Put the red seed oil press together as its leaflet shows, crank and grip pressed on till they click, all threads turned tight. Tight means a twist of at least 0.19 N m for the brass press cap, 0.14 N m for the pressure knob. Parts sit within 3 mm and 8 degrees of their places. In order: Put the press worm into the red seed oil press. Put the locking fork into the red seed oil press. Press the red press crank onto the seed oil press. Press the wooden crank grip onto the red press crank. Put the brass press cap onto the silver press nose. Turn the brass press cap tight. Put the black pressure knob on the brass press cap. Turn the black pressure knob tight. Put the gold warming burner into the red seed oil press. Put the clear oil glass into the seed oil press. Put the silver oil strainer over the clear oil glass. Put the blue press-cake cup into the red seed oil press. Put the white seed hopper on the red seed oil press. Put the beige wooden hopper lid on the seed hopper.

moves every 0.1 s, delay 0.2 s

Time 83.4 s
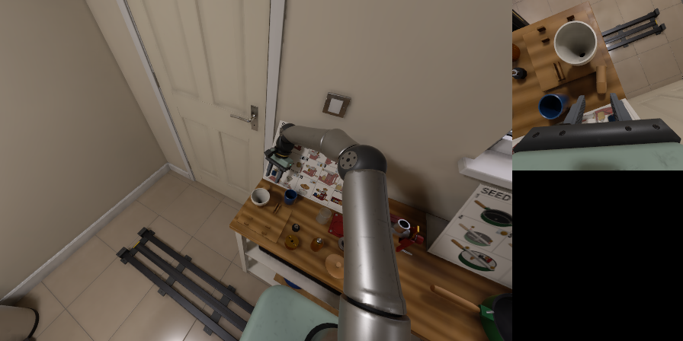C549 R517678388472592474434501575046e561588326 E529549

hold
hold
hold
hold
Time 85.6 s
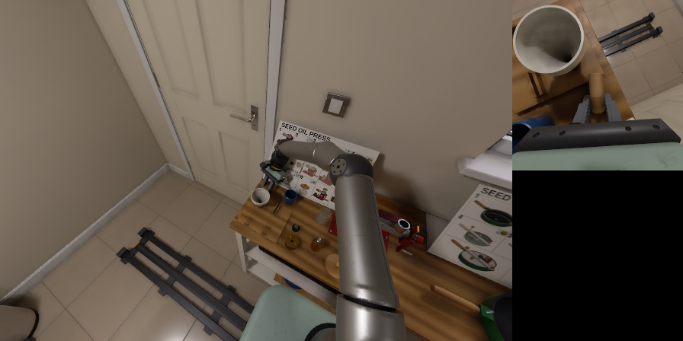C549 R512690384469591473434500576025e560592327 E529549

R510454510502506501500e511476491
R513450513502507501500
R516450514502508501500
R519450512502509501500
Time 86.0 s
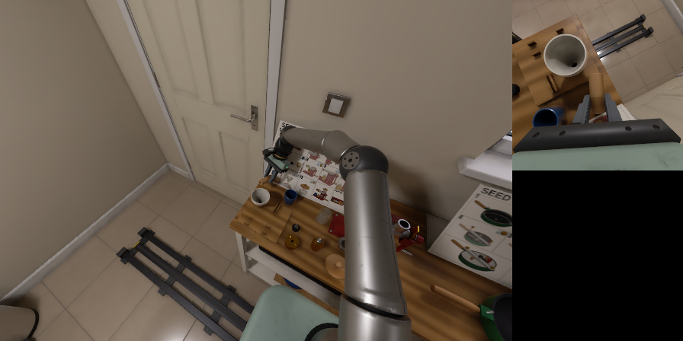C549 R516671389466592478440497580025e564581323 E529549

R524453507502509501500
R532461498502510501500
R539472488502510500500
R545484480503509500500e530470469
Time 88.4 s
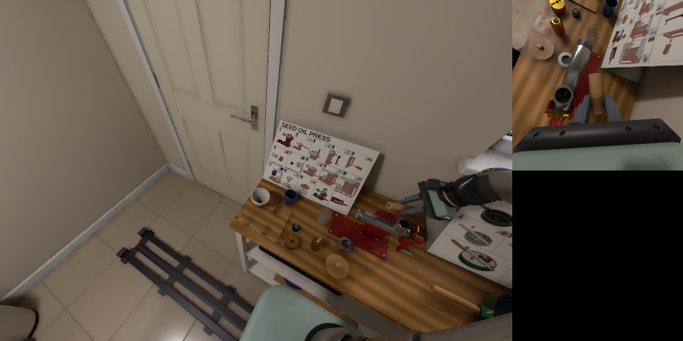C549 R629646330469591527514476596025e605542252 E529549

R546502471502509500500e514508480
R543509470503509500500e516511479
R538518469503510499500e515511480
R526530470502510498500e514512482
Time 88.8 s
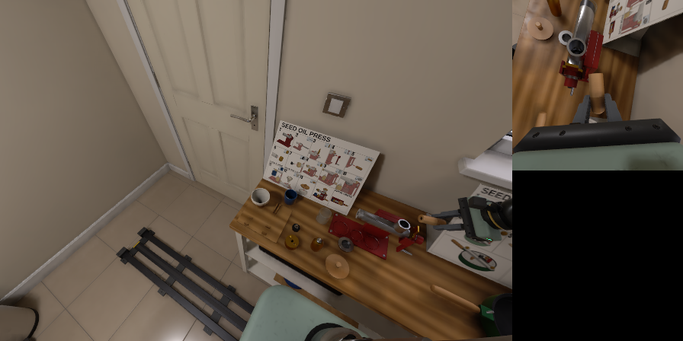C549 R649647317473590534526473593025e611546243 E529549

R515541472502510498500
R506547475502509498500
R500548479502508498500
R497547481502508499500
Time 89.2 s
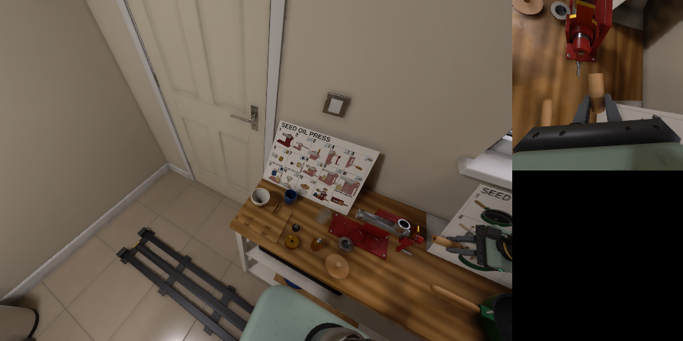C549 R657664304481589541539469587025e617552236 E529549

R496542483501507499500
R492528491501505499500
R489514500
R492505502
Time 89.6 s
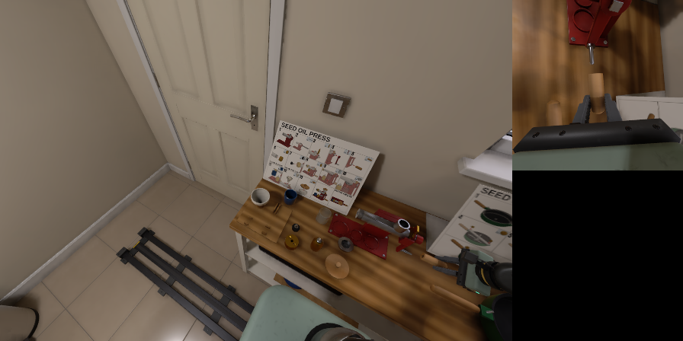C549 R655682298486589544547466582025e623559231 E529549

hold
hold
hold
hold
R497501505500500499500
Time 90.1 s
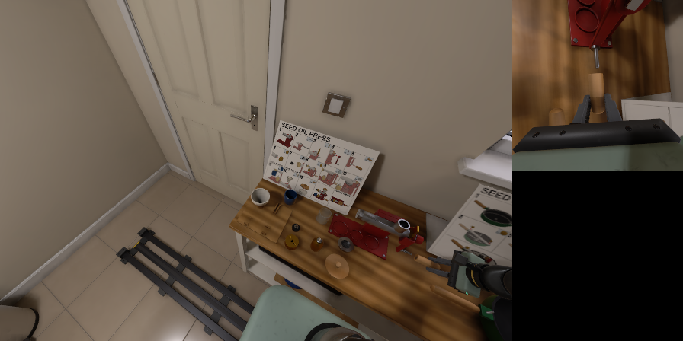C549 R653683298487589544547466582025e624560231 E529549

R494501509500500498500
R493501508500500498500
R492500505
R490500506
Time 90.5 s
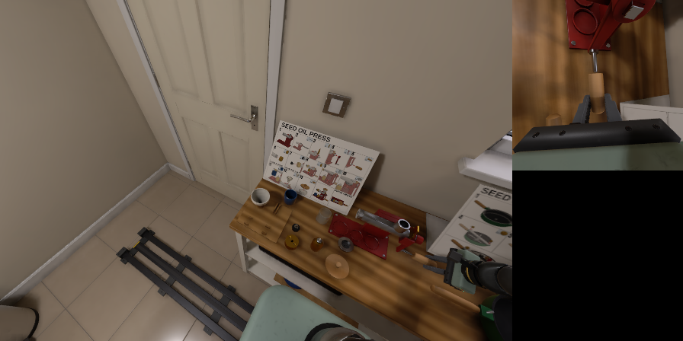C549 R651683301488589544546465582025e623559232 E529549

R486500509
R485500509
R486500507
R489500506
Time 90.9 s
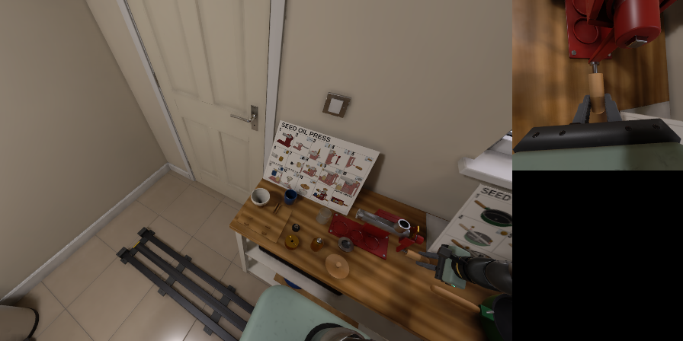C549 R646683304489589544546465582025e622558235 E529549

R492499505
R490499506
R488500507
hold
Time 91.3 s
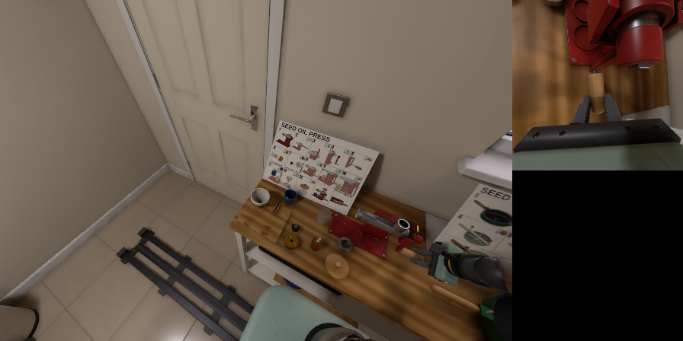C549 R643683305490589544546465581025e621556236 E529549

hold
R494500503
R499500500
R504499497
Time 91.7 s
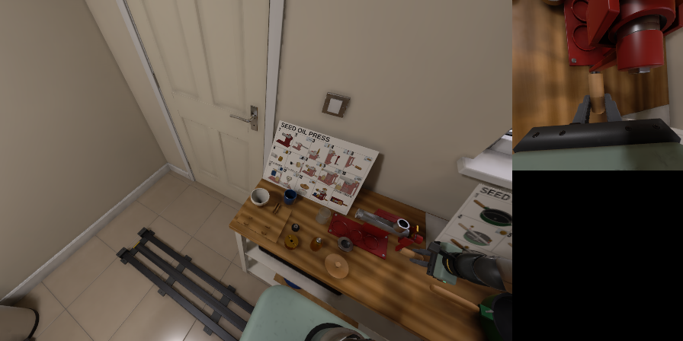C549 R643683305491589544547465581025e621556236 E529549

R508499495
R507500496
hold
hold
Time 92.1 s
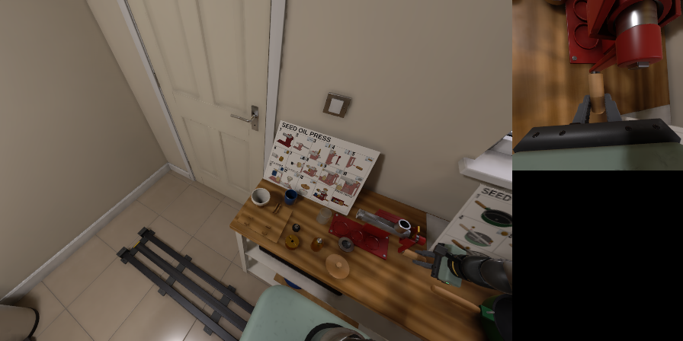C549 R645683304488589545546465582025e622558235 E529549

R500500500
R497500502
R495500503
R493500504
hold
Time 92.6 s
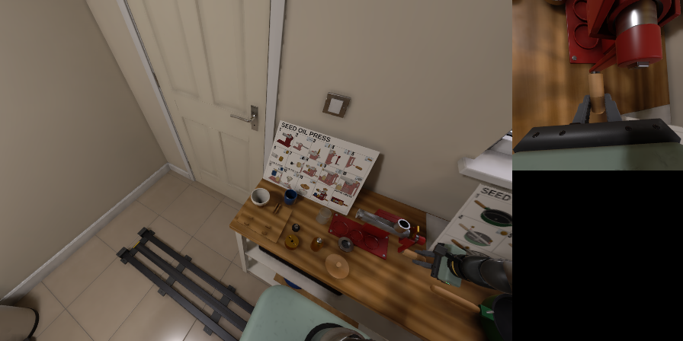C549 R645683305489589545546465581025e622557235 E529549

hold
R497500502500500500519
hold
hold
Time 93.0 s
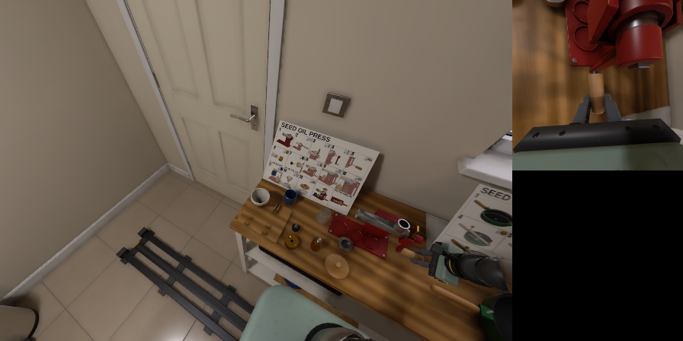C549 R644683305489589544546465581027e622557236 E529549

hold
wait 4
R501500499
hold
hold
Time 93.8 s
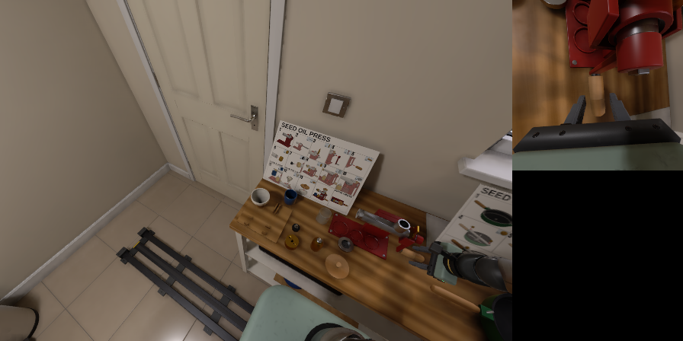C549 R643683306489589544546465581044e622557236 E529549

hold
R501489495
R503478490500498500500
R503467492500493500500e484482491
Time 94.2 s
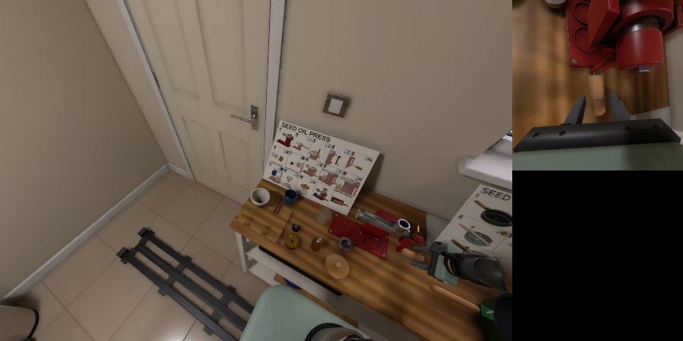C549 R643682304489589544546465581044e620556235 E529549

R504460498499486499504e481480496
R503454504498478498500e481481504
R502450509497472498500e483484509
R502449511497469498500e487488511
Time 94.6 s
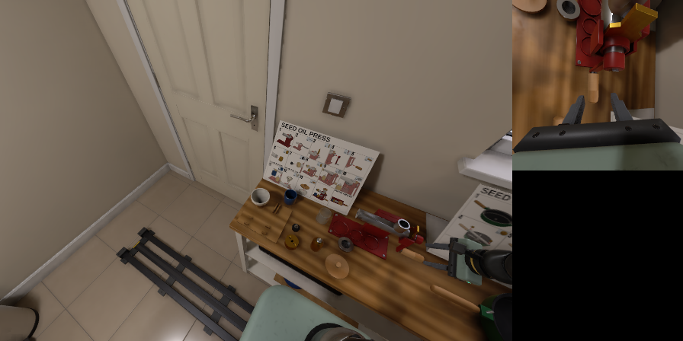C549 R645664303482590540528465590048e613547233 E529549

R502448511497469497504e491492511
R501449512497469497500e493495511
R500451511497469497503e496497512
R494457511497469497500
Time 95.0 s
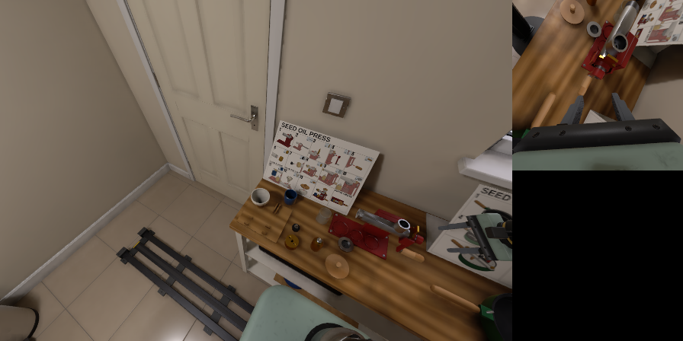C549 R646641308471592524482470594052e607542238 E529549

R486464510498469497503
R476474511498469497500
R468482510499470497503
R459490510499470497500
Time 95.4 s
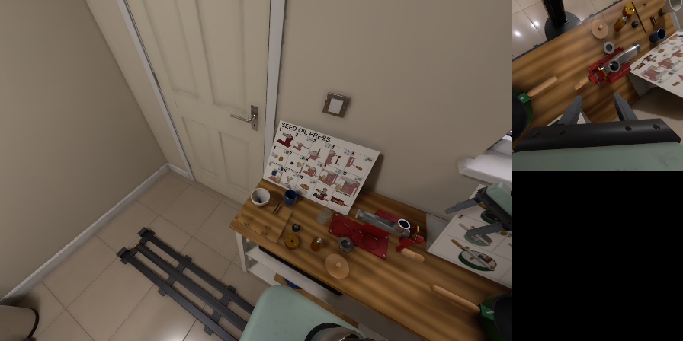C549 R640625312468595506440475576058e604540243 E529549

R453496509500469497503e483489505
R450500510501469496500e482489504
R449501509501470496503
R448500510501470497500
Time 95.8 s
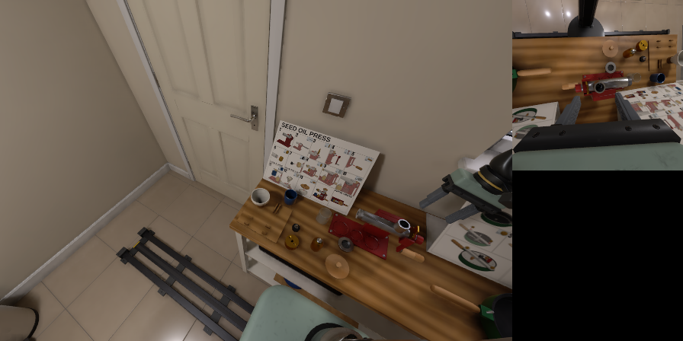C549 R620623317474596493411479540064e596535246 E529549

R449500511502470497500
R449500510502470498500
R449501510502470498504e486495506
R452505510503470498500e491497506
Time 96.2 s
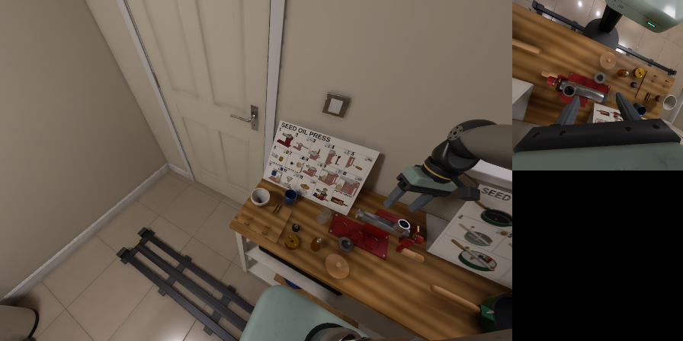C549 R597623321484598485402483494067e586530249 E529549

R454510508503470498500e493498507
R457517505503470499500
R460525503504470499500
R464532500504469500500
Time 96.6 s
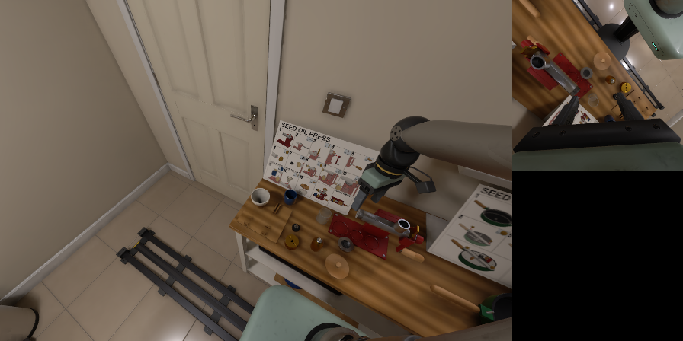C549 R576627324495599484414488450071e583530252 E529549

R467537498504469500500
R468541497504470501500
R468543497504470501500e514515528
R468543497504470501500
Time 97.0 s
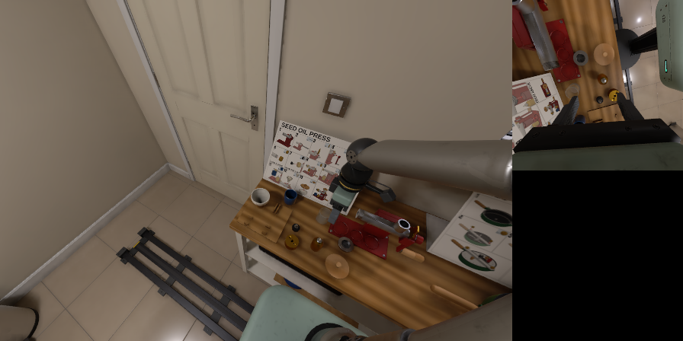C549 R561644324501599489447492416071e587533261 E529549

R469543496504470502500
R468542496504470502500
R468542496503471502500
R470540497503473502500e497524541
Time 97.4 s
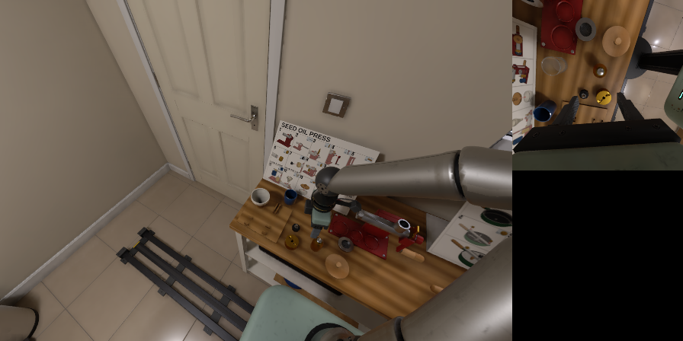C549 R547663322502600496491496400071e589541277 E529549

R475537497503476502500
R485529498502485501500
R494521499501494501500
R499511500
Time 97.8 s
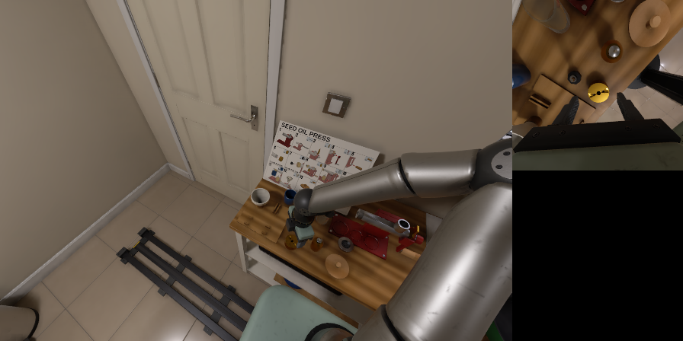C549 R536679321501600500526500403071e587551293 E529549

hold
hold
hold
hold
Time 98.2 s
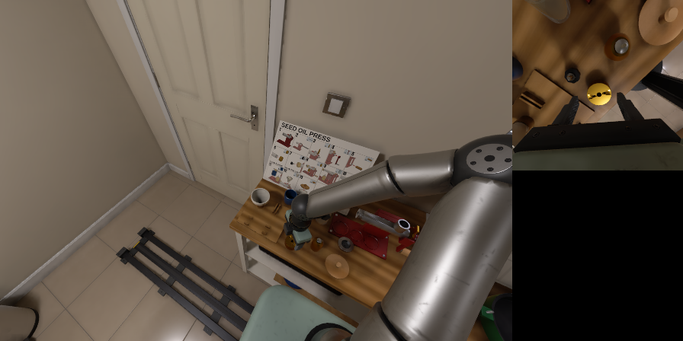C549 R536682321500600500527500404071e587553295 E529549

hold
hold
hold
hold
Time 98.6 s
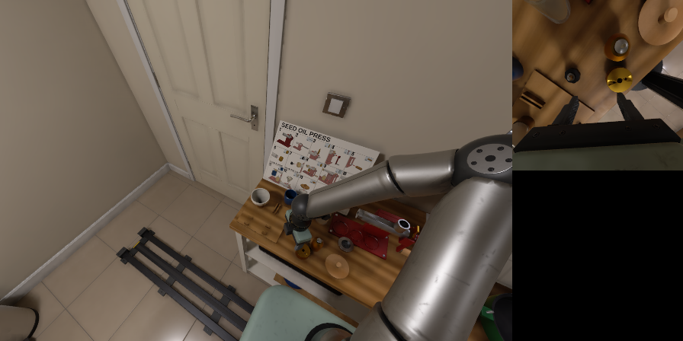C549 R536682321500600500526500404071e587553295 E529549

R507496492500494500500
R515493484500488500500
R520492479500484500500
R521494479499483500500
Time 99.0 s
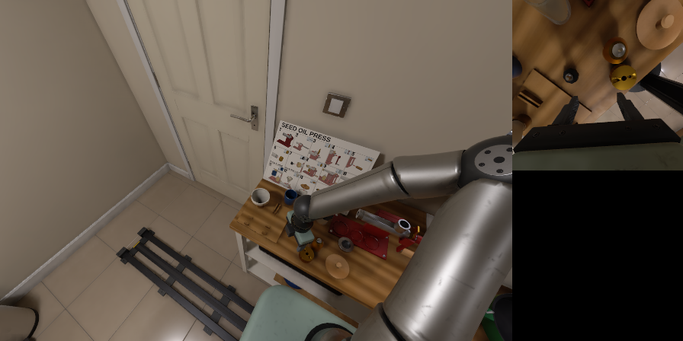C549 R539680317500600500535500406071e589551291 E529549

R514502486499489500500
R505510494500496500500e505507505
R500509500e502507508
R500503500e500503503
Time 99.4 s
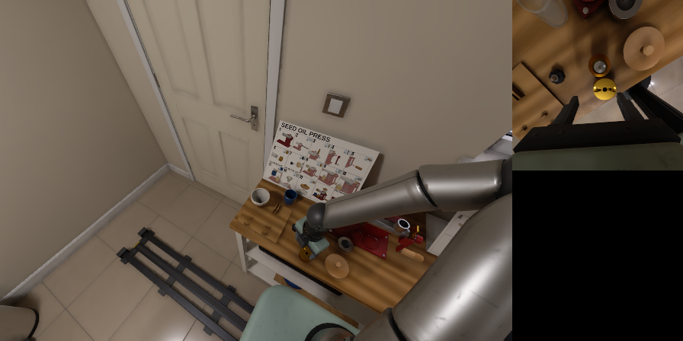C549 R545681311500600500550500414071e593550286 E529549

hold
hold
hold
R503500497
R506500494
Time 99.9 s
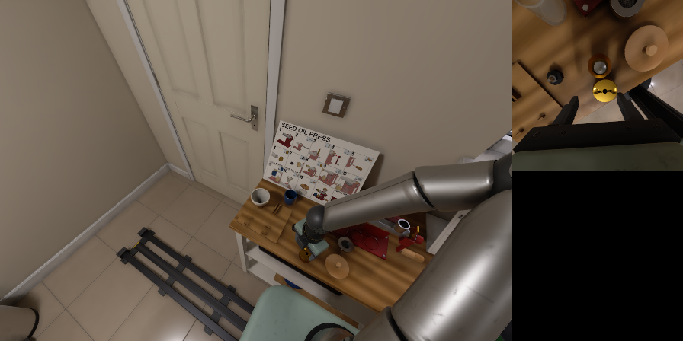C549 R545682311500600500550500414071e593550287 E529549

R507500492
R506500493
R504500497
hold
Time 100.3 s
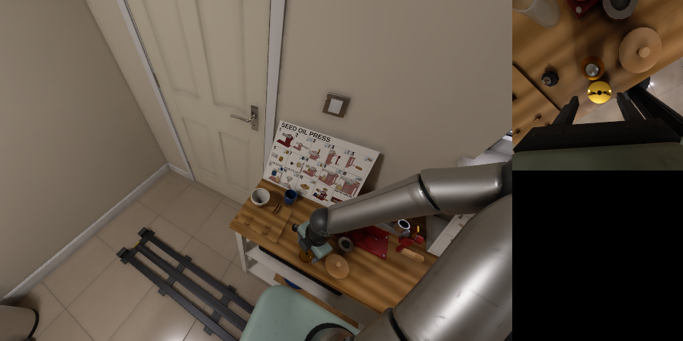C549 R548682308500600500550500413071e594549284 E529549

hold
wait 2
R500510500
R500519500500499500500
R500522501
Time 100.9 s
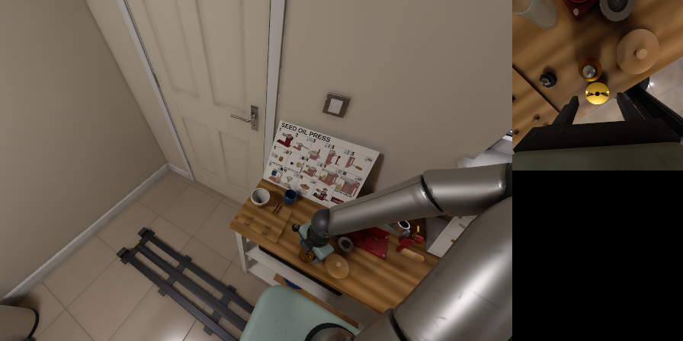C549 R548682308500600500550500413071e594550286 E529549

R500520500
R500516500
R500511500
hold
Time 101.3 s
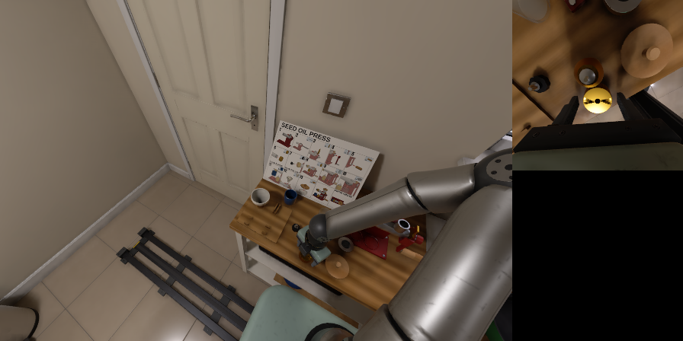C549 R548692308500600500551500414071e595557293 E529549

R500501500
hold
R500500500500500499460
R500500500500500499460
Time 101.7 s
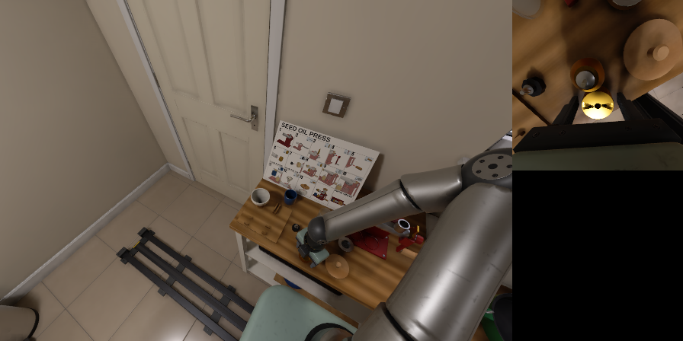C549 R548694308500600500551500414071e595559295 E529549

R500500500500500500460
R500500500500500500490
R500500500500500500490
R500500500500500500490
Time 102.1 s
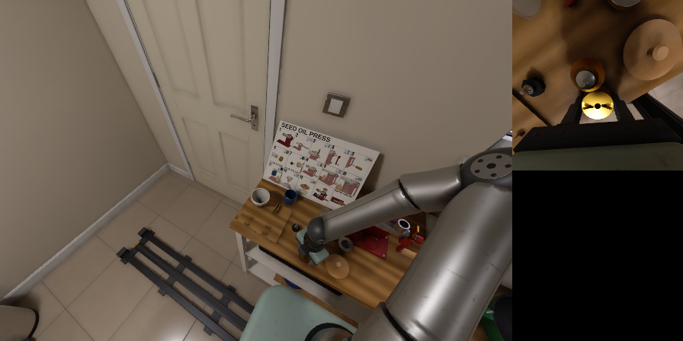C549 R548694308501600500551500414052e595559295 E529549

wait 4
R500492500
R500483500e499485485
R500482499e499484483
R500485500e497487487
R500491501e498492492
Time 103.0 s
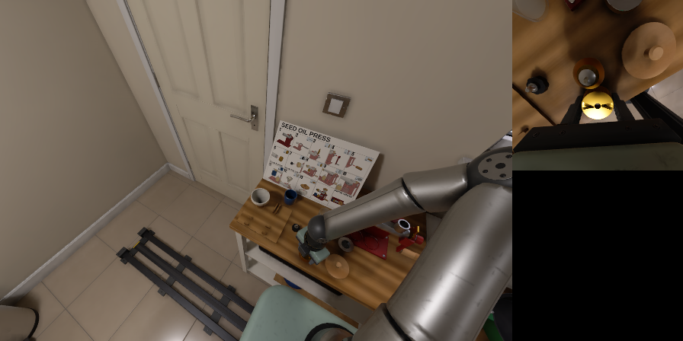C549 R548689308501600500551500414052e594554290 E529549

R500496500e500497497
hold
hold
R500500500e496498500
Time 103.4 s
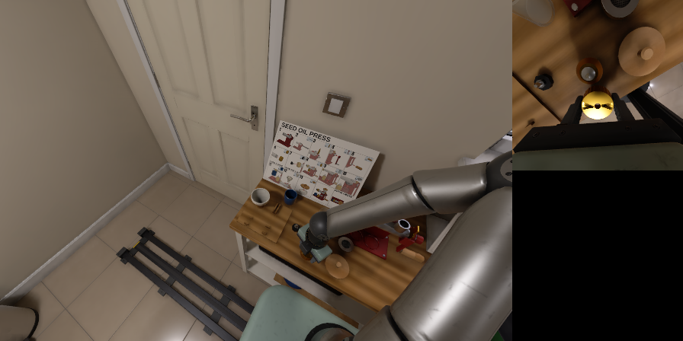C549 R548686308501600500551499414052e594552288 E529549

Re480489502
Re464480503
Re458479503
Re460483502
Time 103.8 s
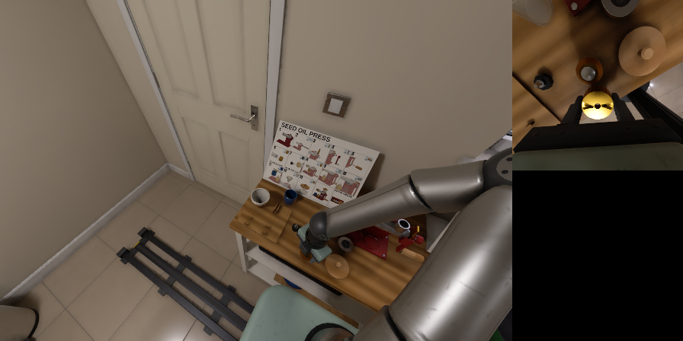C549 R548686308501600500551500414052e586547289 E529549

Re462486502
Re465489502
Re469492501
Re473494500
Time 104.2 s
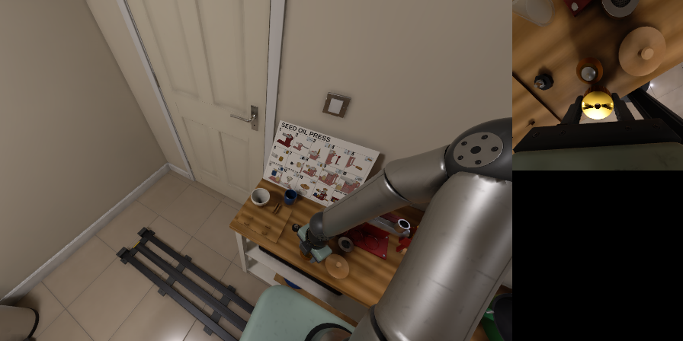C549 R548686308501600500551500414052e569541290 E529549

Re477496500
Re481497500
Re484498500
Re486498500
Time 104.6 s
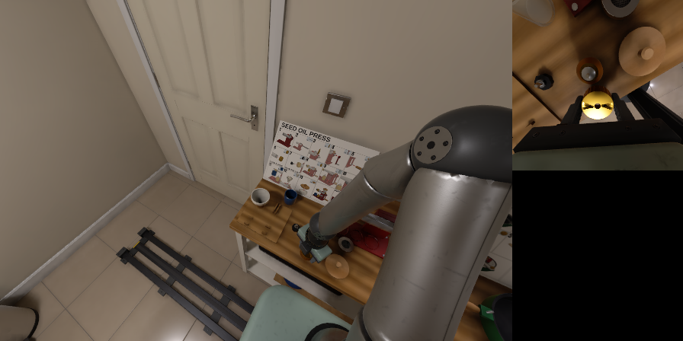C549 R548686308501600500551500414052e559539291 E529549

Re488499500
Re490499500
Re492500500
hold
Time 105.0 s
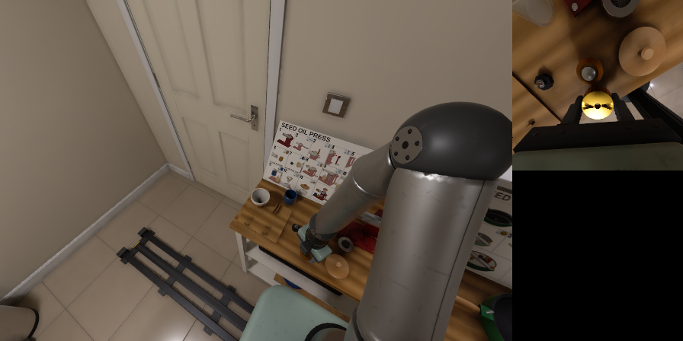C549 R548686308501600500551500414052e553539291 E529549

hold
hold
R499491501497500494500
R498482501493500488500e473492487
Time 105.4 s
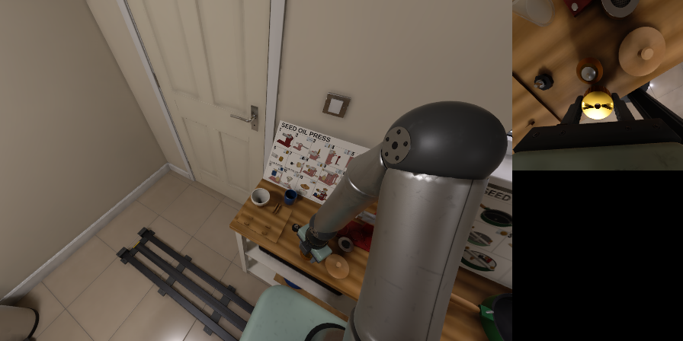C549 R548686308501600500551499414052e552539291 E529549

R497473501489500482500
R497467502486499477500
R499465504483498476500
R503468506481495479500
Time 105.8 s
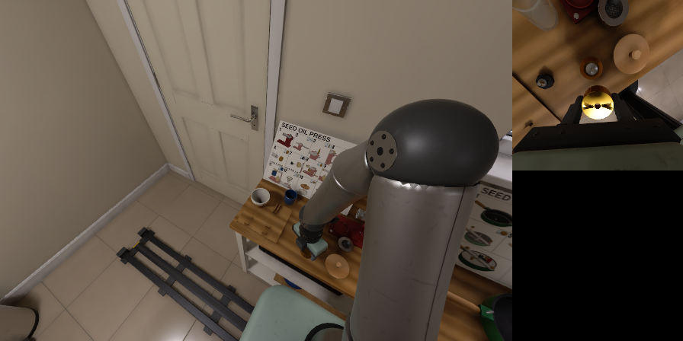C549 R548677309521597488549479415052e539535285 E529549

R512477510478491488500
R519487513476488497500
R523493515474486501500
R524494516474486501500
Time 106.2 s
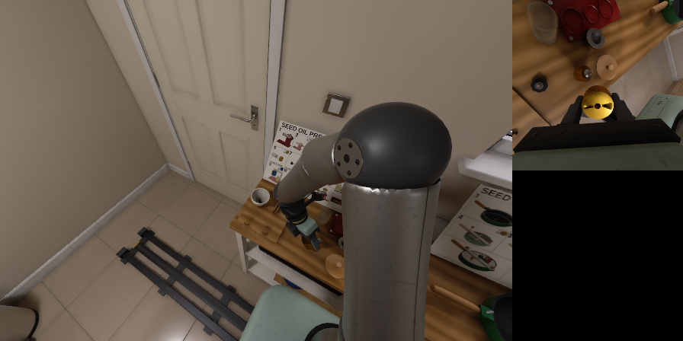C549 R551666312546581464548444433052e537540292 E529549

R524494516475486500500
R525495516475486499500
R525494516475486498500
R526494517474486496500e498530525
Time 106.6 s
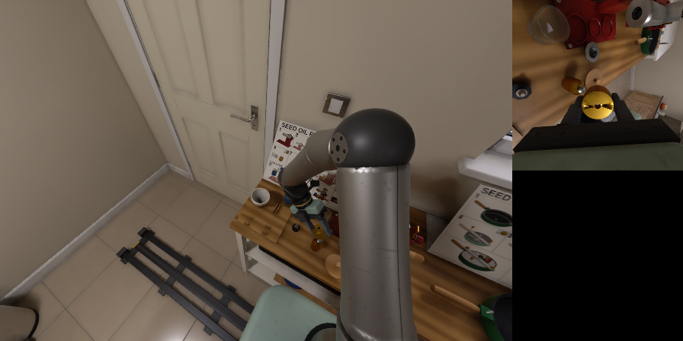C549 R561663319555564446559425471052e541551305 E529549

R526493517475486495500e495530523
R525493518475486494500
R526492519475486493500
R525492519476486492500
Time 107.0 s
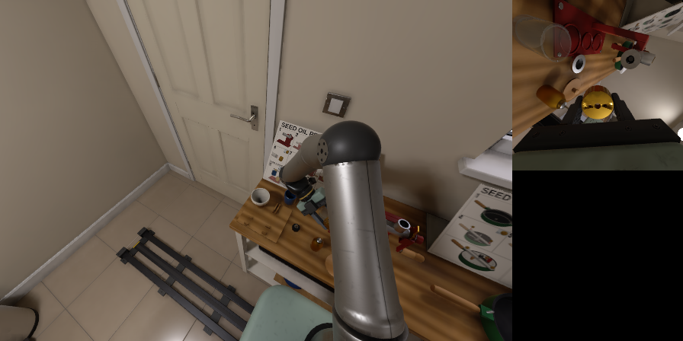C549 R572660327570537439556419515052e540564315 E529549

R523493518478487492500
R521494515481489492500
R519496507488492494500
R516498500494495497500
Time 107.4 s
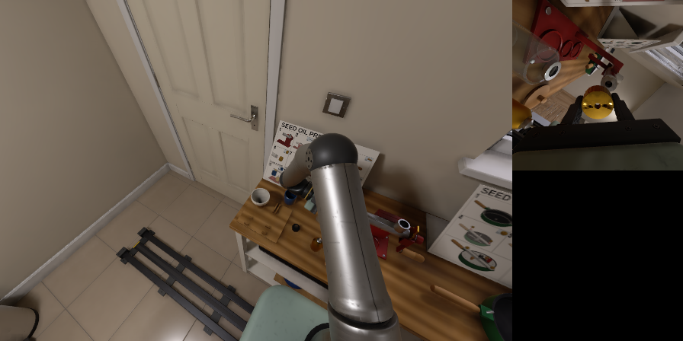C549 R583657335584508446541425552052e539576322 E529549

R510498497
hold
hold
hold
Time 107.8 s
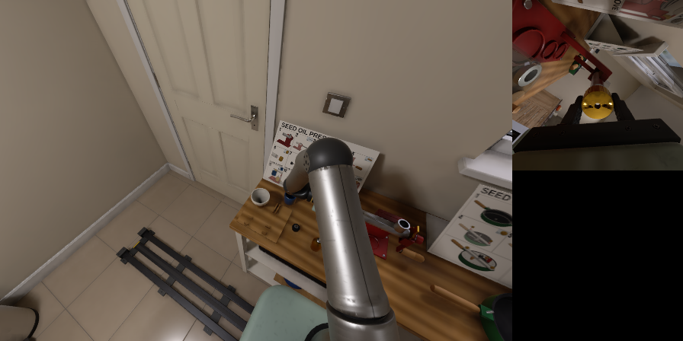C549 R589656335587499451534429561052e540576322 E529549

hold
R504500498
R509501497500501500500
R510500496
R507500496
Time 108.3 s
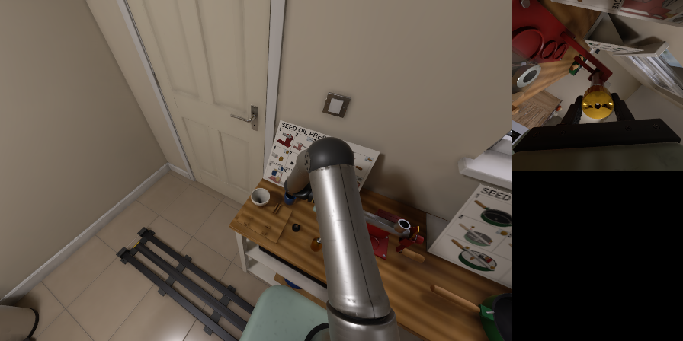C549 R591657335587500450535428561052e541576322 E529549

R506499496
R507500496
hold
hold
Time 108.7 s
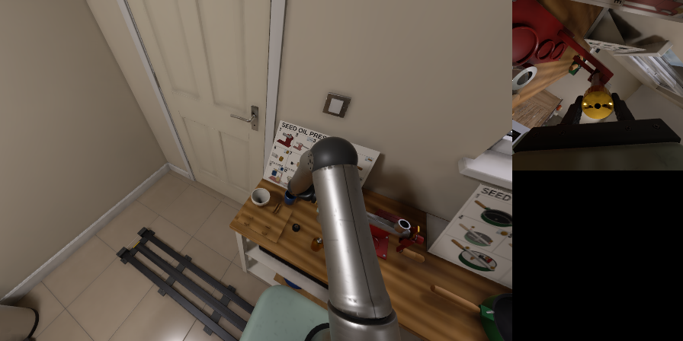C549 R593656333586500450535429561051e542576322 E529549

hold
R501500501519500488504
R501500501539500476500
R501500501546500472500
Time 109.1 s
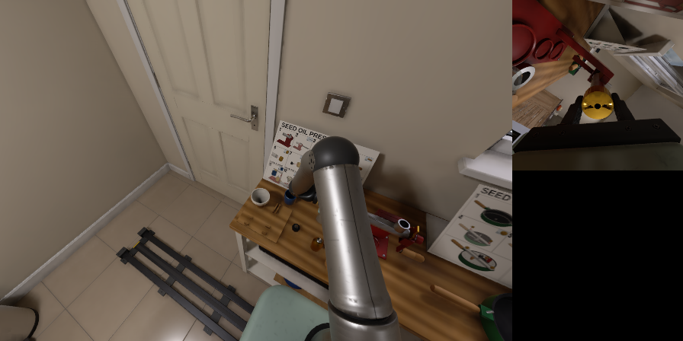C549 R594656333586500450530420552052e541576322 E529549

R501500501547499472500
R501500501547499472500e478504499
R501500501547499472500
R501500501547500471500
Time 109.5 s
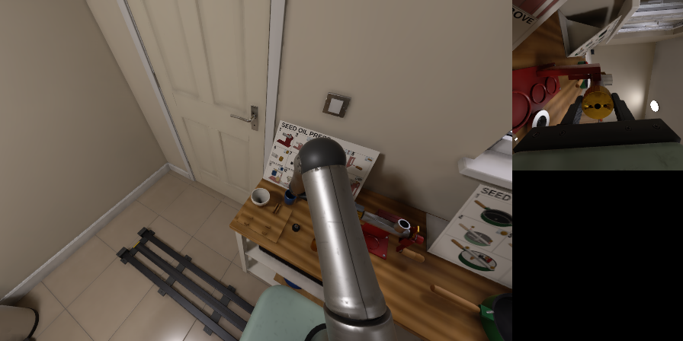C549 R594656333586500449491402484052e533576321 E529549

R501500501547500471500
R500500501546500471500
R500500501546500471500
R500500501547500472500e475511497
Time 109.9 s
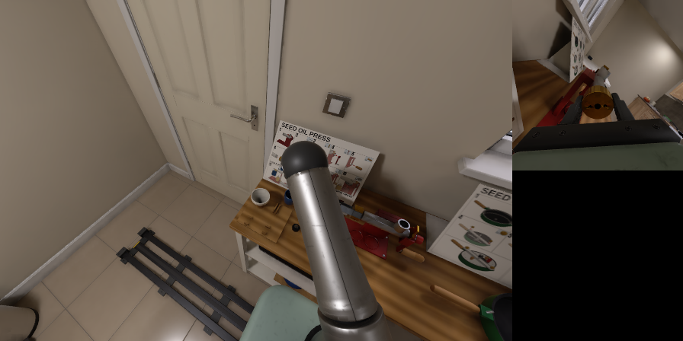C549 R594657333586501450458447427052e524578320 E529549

R500500501547501472500
R500500501547501472500
R500500501547501472500
R500500501547501472500
